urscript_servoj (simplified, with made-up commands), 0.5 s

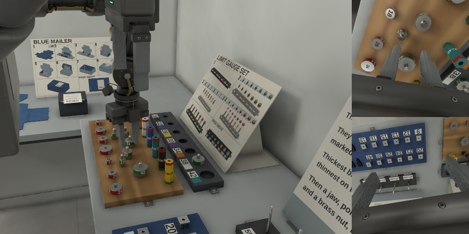R joints 133 27 -89 142 -68 39 -146, 311 -154 386, 0 0 -100, 0 100 0, 110. L joints 91 22 -113 125 -70 -13 112, 389 159 83, 1 0 -100, 98 20 1, 32. Torso joints 843. Base. Camera 172 -652 540, 37 83 -41, 92 -40 3
right: servoj([2.3291, 0.4721, -1.5543, 2.4864, -1.1902, 0.6824, -2.5554])
right: rq_move(0)
left: servoj([1.5796, 0.3764, -1.9800, 2.1740, -1.2260, -0.2254, 1.9633])
left: rq_move(180)
set_torso([0.843])
set_base([0.000, 0.000, 0.0000])

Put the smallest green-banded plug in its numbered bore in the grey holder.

left: servoj([1.5175, 0.3797, -2.0109, 2.2037, -1.2188, -0.3098, 1.9523])
set_base([0.000, 0.000, 0.0002])
